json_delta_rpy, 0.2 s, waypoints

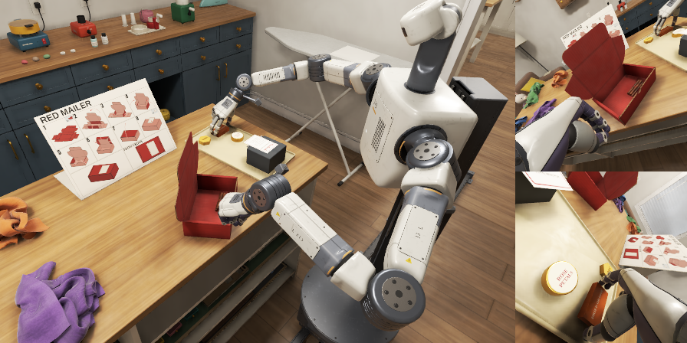R 617 -462 850, 24 -16 -96, 58 82 1, 82, tips 15 -1 125, 24 95 126, 6 96 126, -10 40 66, -21 39 59. L 521 196 965, -6 -12 -99, -88 48 0, 0, tips 15 -41 124, 23 -50 125, 6 -50 125, -10 -41 60, -21 -40 55. Base. Camera 512 856 1683, -4 -77 -63, -100 1 5

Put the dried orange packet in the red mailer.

{"right": {"position": {"x": 0.0, "y": 0.1, "z": -1.6}, "rotation": {"roll": -0.1, "pitch": -0.1, "yaw": 0.0}, "grip": 0.79, "thumb": {"thumb_x": -0.6, "thumb_y": 3.9, "thumb_z": -0.1}, "index": {"index_x": 0.0, "index_y": -2.8, "index_z": -0.1}, "middle": {"middle_x": 0.0, "middle_y": -4.4, "middle_z": 0.0}, "ring": {"ring_x": 0.0, "ring_y": 0.1, "ring_z": -0.4}, "little": {"little_x": 0.3, "little_y": 0.0, "little_z": 0.1}}, "left": {"position": {"x": -0.5, "y": 0.2, "z": 0.2}, "thumb": {"thumb_x": 0.8, "thumb_y": -3.3, "thumb_z": -1.0}, "index": {"index_x": -0.7, "index_y": 2.2, "index_z": -0.9}, "middle": {"middle_x": -0.2, "middle_y": 1.6, "middle_z": -0.9}, "ring": {"ring_x": -0.1, "ring_y": -0.2, "ring_z": -0.1}, "little": {"little_x": 0.6, "little_y": 0.7, "little_z": 0.7}}, "base": {"forward": 0.0, "left": 0.1, "turn_left": 0.0}}
